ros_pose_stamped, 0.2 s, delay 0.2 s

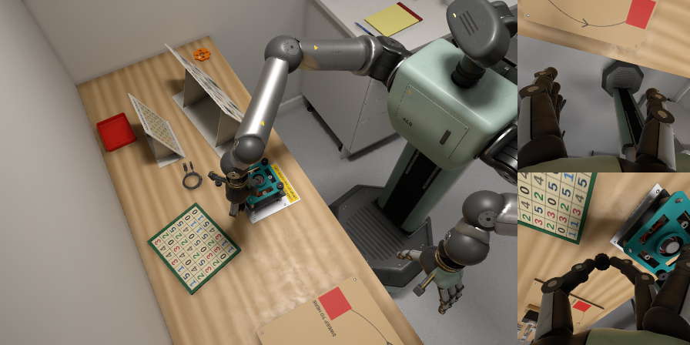R 648 -205 165, 1 0 -100, -85 -52 -1, 20, tips 0 -22 143, 23 103 128, 0 16 148, -23 103 128. L 440 282 278, 0 0 -100, 0 -100 0, 126, tips 0 76 145, 23 -74 147, 0 -74 147, -23 -74 147. Base. Camera 888 263 1222, -29 -43 -86, -80 61 -4
right_pose: {position: {x: 0.6482, y: -0.2052, z: 0.1654}, orientation: {x: -0.872, y: 0.489, z: -0.005, w: 0.004}}
right_gripper: {position: 0.0199}
right_thumb: {thumb_x: 0.0000, thumb_y: -0.0216, thumb_z: 0.1428}
right_index: {index_x: 0.0230, index_y: 0.1031, index_z: 0.1285}
right_middle: {middle_x: 0.0000, middle_y: 0.0160, middle_z: 0.1482}
right_ring: {ring_x: -0.0230, ring_y: 0.1031, ring_z: 0.1285}
left_pose: {position: {x: 0.4400, y: 0.2823, z: 0.2776}, orientation: {x: 1.000, y: 0.000, z: 0.000, w: 0.002}}
left_gripper: {position: 0.1261}
left_thumb: {thumb_x: 0.0000, thumb_y: 0.0757, thumb_z: 0.1449}
left_index: {index_x: 0.0230, index_y: -0.0741, index_z: 0.1465}
left_middle: {middle_x: 0.0000, middle_y: -0.0741, middle_z: 0.1465}
left_ring: {ring_x: -0.0230, ring_y: -0.0741, ring_z: 0.1465}
base: {forward: 0.0000, left: 0.0000, turn_left: 0.000}

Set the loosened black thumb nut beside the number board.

right_pose: {position: {x: 0.6625, y: -0.1986, z: 0.1235}, orientation: {x: -0.625, y: 0.781, z: 0.005, w: 0.012}}
right_gripper: {position: 0.0051}
right_thumb: {thumb_x: 0.0000, thumb_y: -0.0173, thumb_z: 0.1415}
right_index: {index_x: 0.0230, index_y: 0.1034, index_z: 0.1283}
right_middle: {middle_x: 0.0000, middle_y: 0.0098, middle_z: 0.1460}
right_ring: {ring_x: -0.0230, ring_y: 0.1034, ring_z: 0.1283}
left_pose: {position: {x: 0.4395, y: 0.2823, z: 0.2775}, orientation: {x: 1.000, y: 0.000, z: 0.000, w: 0.001}}
